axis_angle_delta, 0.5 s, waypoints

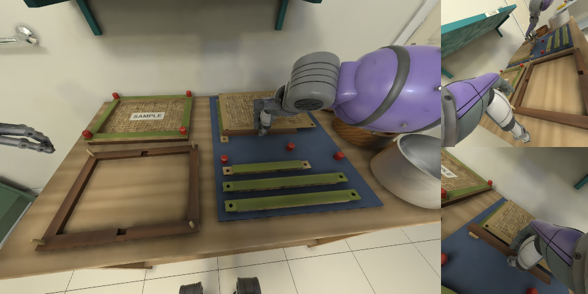R 509 -158 72, -1 0 -100, 100 1 -1, 14, tips 16 35 123, 24 64 125, 7 63 125, -10 43 56. L 398 402 125, 12 -13 -98, -63 75 -18, 92, tips 15 7 124, 21 -100 126, 4 -100 125, -12 -101 122. Base. Head -5 50. Camera 190 -7 385, 64 -6 -77, -9 -100 0

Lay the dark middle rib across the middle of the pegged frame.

right position: -3.3 10.1 0.5; rotation: -0.10 0.13 0.99 25.7; gripper: 0.0; thumb: 0.1 1.0 -0.3; index: -0.1 -0.5 -0.1; middle: -0.1 -0.7 -0.2; ring: 0.0 -0.1 0.1
left position: 0.0 0.0 0.0; gripper: 9.2; index: 0.0 0.1 0.0; middle: 0.0 -0.1 0.0; ring: 0.0 0.0 0.0
head: 0.1 0.0
